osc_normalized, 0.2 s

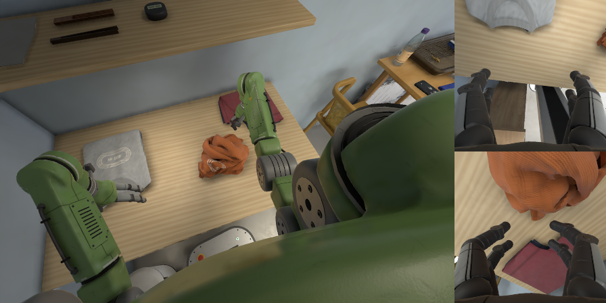R 507 -316 122, 0 0 -100, 82 58 0, 64, tips 18 -40 147, 18 40 147, -18 40 147, -18 -40 147. L 360 221 230, 0 0 -100, 0 -100 0, 126, tips 18 74 147, 18 -74 147, -18 -74 147, -18 74 147. Base. Head -25 62. Camera 91 -28 831, 43 -20 -88, -43 -90 0

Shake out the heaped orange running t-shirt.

[0.013, 0.001, -0.041, 0.000, 0.000, 0.000, 0.13, 0.000, 0.030, 0.000, 0.000, -0.025, 0.000, 0.000, -0.025, 0.000, 0.000, 0.025, 0.000, 0.000, 0.000, 0.000, 0.000, 0.000, 0.000, -1.00, 0.000, 0.000, 0.000, 0.000, 0.000, 0.000, 0.000, 0.000, 0.000, 0.000, 0.000, 0.000, 0.000, 0.000, 0.000, 0.000, 0.000]
